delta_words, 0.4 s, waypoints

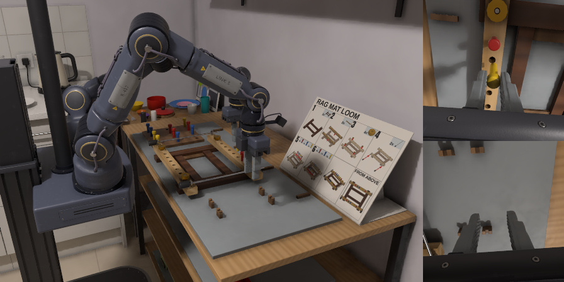R 110 492 964, 0 100 0, 41 0 -91, 35. L 90 511 1275, -1 100 0, -91 -1 -40, 17. Base. Camera 645, -1 38 93, 100 1 0

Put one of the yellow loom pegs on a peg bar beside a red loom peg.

R right 0 L right 3 down 5 near 3 tipaway 0 close 4 B500500500
